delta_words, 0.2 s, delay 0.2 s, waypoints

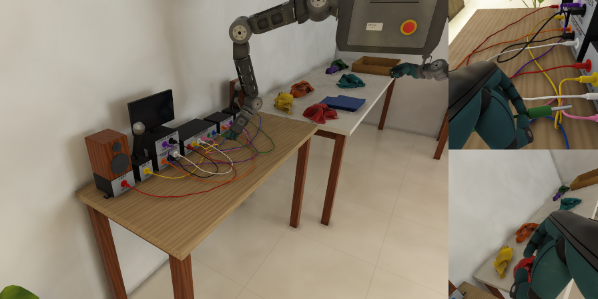R 804 358 1481, -81 44 39, 36 -15 92, 9, tips 18 30 106, 18 64 108, 7 43 75, -10 40 66. L 11 655 1388, -44 87 23, 30 -10 95, 0, tips 17 -36 106, 19 -53 108, 7 -44 67, -10 -42 60. Base. Camera 726, 0 46 89, 100 1 0

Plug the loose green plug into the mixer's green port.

R right 0 tipaway 0 open 1t500500500i499500500m500500500r500500499 L left 24 down 18 away 51 tipaway 1 cw 11t500497498i501504498m500500498r500499498 B500500500
